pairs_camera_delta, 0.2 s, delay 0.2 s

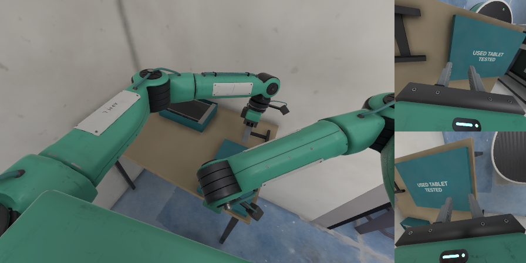R 75 184 514, 16 40 90, -43 85 -30, 35. L 195 21 666, -17 85 50, -44 39 -81, 36. Base. Head 17 48. Camera 1400, 0 -67 -74

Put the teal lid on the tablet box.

R: position x=-9 y=+22 z=+35 rotation rx=-0.1 ry=+0.3 rz=+0.4 | L: position x=-11 y=+23 z=+31 rotation rx=-0.3 ry=+0.3 rz=+0.0 | base forward=+0 left=+0 turn_left=+0.0
